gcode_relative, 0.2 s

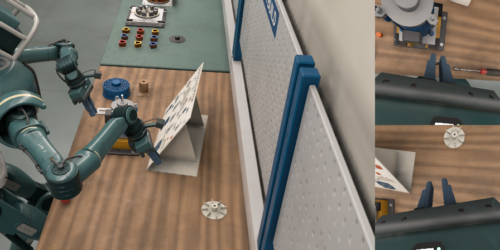R 427 -403 184, 47 -15 -87, -29 -96 0, 20. L 342 -37 174, 32 -25 -91, -60 -80 0, 9. Base. Camera -164 -1517 1211, 44 69 -57, 86 -50 6

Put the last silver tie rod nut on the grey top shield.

T2 G91 G1 X26.1 Y-4.7 Z23.7 A-0.1 B-0.1 C-0.4 S0.0
